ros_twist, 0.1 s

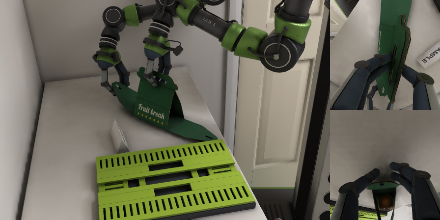R 627 -10 43, -21 16 -97, -58 -82 -1, 20, tips 0 -19 145, 12 18 147, -12 18 147. L 472 101 132, -2 -3 -100, 58 81 -3, 0, tips 0 20 143, 12 5 144, -12 5 144. Base. Camera 377 1189 686, 7 -85 -52, -100 -5 -4

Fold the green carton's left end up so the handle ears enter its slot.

right_twist: {linear: {x: -0.051, y: 0.031, z: 0.108}, angular: {x: 0.00, y: 0.00, z: 0.00}}
right_gripper: {position: 0.021}
right_thumb: {thumb_x: 0.000, thumb_y: 0.000, thumb_z: 0.000}
right_index: {index_x: 0.000, index_y: 0.000, index_z: 0.000}
right_middle: {middle_x: 0.000, middle_y: 0.000, middle_z: 0.000}
left_twist: {linear: {x: -0.003, y: -0.001, z: -0.020}, angular: {x: 0.00, y: 0.00, z: 0.00}}
left_gripper: {position: 0.000}
left_thumb: {thumb_x: 0.000, thumb_y: 0.000, thumb_z: 0.000}
left_index: {index_x: 0.000, index_y: 0.000, index_z: 0.000}
left_middle: {middle_x: 0.000, middle_y: 0.000, middle_z: 0.000}
cmd_vel: {linear: {x: 0.000, y: 0.000}, angular: {z: 0.00}}
